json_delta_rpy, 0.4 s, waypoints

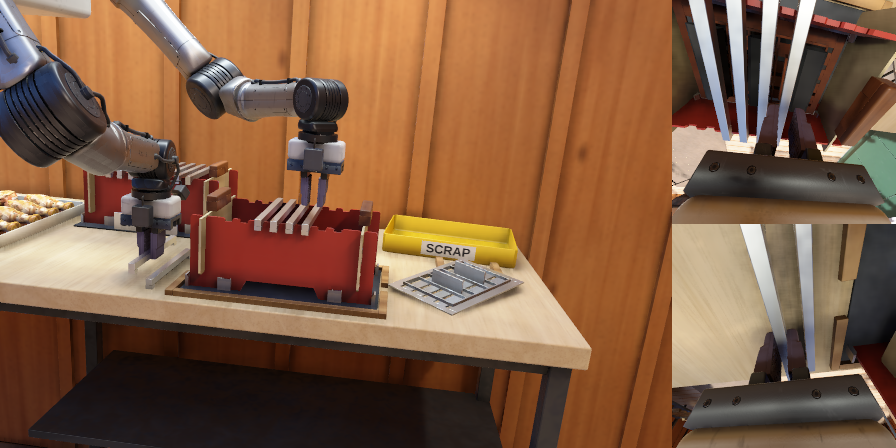R 251 33 883, -1 0 -100, 100 0 -1, 11. L 549 46 1009, 0 0 -100, 100 0 0, 16. Base. Camera 681 -945 1219, -9 97 -25, 99 11 7

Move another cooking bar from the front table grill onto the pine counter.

{"right": {"position": {"x": 1.0, "y": -1.8, "z": -16.2}, "rotation": {"roll": 0.6, "pitch": -0.4, "yaw": 0.0}, "grip": 0.07}, "left": {"position": {"x": 0.0, "y": 0.2, "z": -19.9}, "rotation": {"roll": 0.1, "pitch": -0.5, "yaw": -0.5}}}
